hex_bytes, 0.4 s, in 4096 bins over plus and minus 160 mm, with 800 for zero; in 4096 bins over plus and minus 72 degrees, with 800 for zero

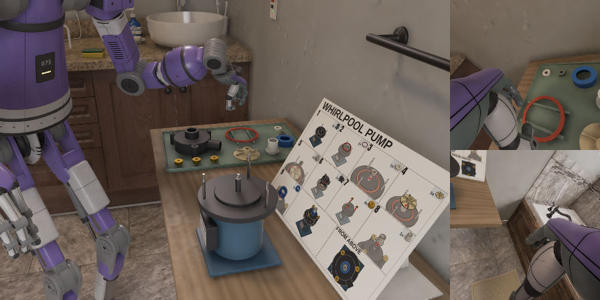R -324 374 479, 0 100 0, 85 0 -53, 96, tips 15 -12 123, 21 106 124, 4 106 125, -13 107 122. L 41 468 1225, 0 100 0, -53 0 -85, 19, tips 17 -22 107, 17 -69 108, 6 -43 74, -10 -40 66. Base. Camera 596, 0 45 89, 100 -1 0

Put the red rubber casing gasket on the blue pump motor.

7FF80C7FF8008008000008008008008008008008008008008008008008047FFA38800800800D038007FF7FF8007F87F4800800800800800800800800800
